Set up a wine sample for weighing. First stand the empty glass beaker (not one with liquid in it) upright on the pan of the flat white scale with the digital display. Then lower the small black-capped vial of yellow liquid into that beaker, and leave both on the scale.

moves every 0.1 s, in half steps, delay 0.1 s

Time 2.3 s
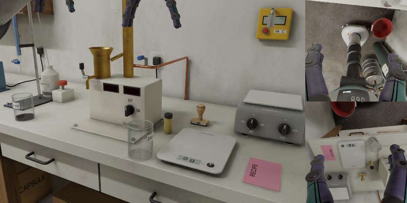C517 R498500369500600500411500546083t500450596i508549597m492549597e501459313 L445493400500600500589500454083t500550596i508451597m492451597e390458396

hold
R497508514504500498500t500504500i500496500m500496500
R493520534508500495500t500506502i500496501m500496501
R489534557515498493500t500522504i500484504m500484504
R485544575519498490500t500501499i500499499m500499499
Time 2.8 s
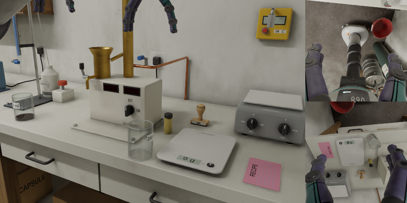C517 R496505378503600508411499545068t500462599i508541599m492541599e500459318 L445493400500600500589500454083t500550596i508451597m492451597e390459396

R483550583523498488500t500507501i500494501m500494501
R482552585523496488500t500520499i500483501m500483501
R482552585523496488500t500499499i500501499m500501499
R482552585523498490500t500490497i500507498m500507498
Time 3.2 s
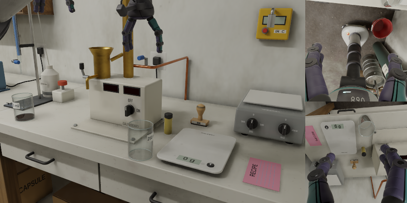C517 R493515394511597522410500543048t500472599i508532600m492532600e497460331 L445493400500600500589500454083t500550596i508451597m492451597e390459396

R486544573521498492500
R489534555517498491500e486520543
R493520534
R497508514504500498500
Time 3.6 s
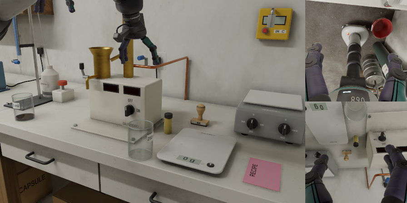C517 R491523407516593533409500542077t500455596i508544597m492544597e494464341 L445493400500600500589500454083t500550596i508451597m492451597e390459396

hold
hold
hold
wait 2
R500508500e500508500 L498508500e500508500
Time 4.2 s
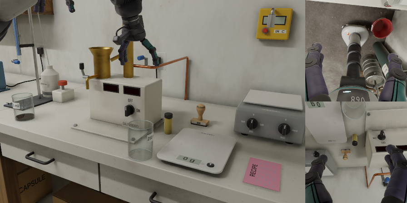C517 R491523407516593534409500542078t500455596i508544597m492544597e494464341 L445493400500600500589500454083t500550596i508451597m492451597e390459396

R500522500e500522500 L498522500e500520500
R498536498e500536500 L500536500e500536500
R498546498e500544500 L500546498e500544502
R500552500e500548502 L500552498e500548504
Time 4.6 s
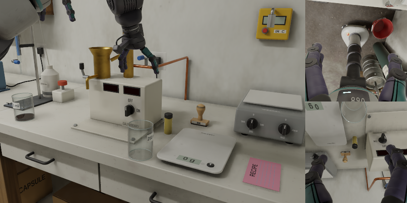C517 R491532407516593534409500543078t500455596i508544597m492544597e494471342 L445502400500600500589500454083t500550596i508451597m492451597e390465396

R500550500e500546502 L500550500e500546502
R500546500e500544502 L500548500e500544502
R500540500e500542500 L500540498e500540500
R500540500e500542500 L498538500e500540500
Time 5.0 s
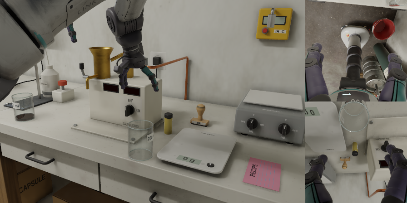C517 R491542407516593534409500542078t500455596i508544597m492544597e494480342 L445512400500600500589500454083t500550596i508451597m492451597e390475397

R500542500e500542500 L498540500e500542500
R500540500e500542500 L500540500e500542500
R500538498e500540500 L500540500e500542500
R500538498e500540498 L500538498e500540498
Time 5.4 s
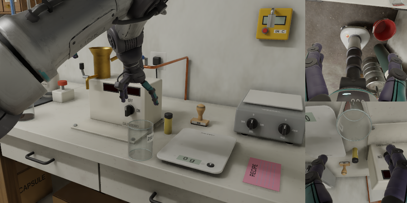C517 R491550407516593534409500542078t500455596i508544597m492544597e494489342 L445520400500600500589500454083t500550596i508451597m492451597e390484397

R498530500e500538496 L500530498e500538496
R498514500e500524498 L500514500e502524496
hold
hold
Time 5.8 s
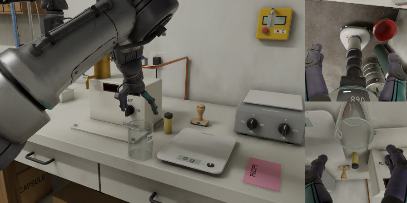C517 R491553407516593534409500542078t500455596i508544597m492544597e494494341 L445524400500600500589500454083t500550596i508451597m492451597e390489396

hold
hold
R504524500t500502500
R506546501
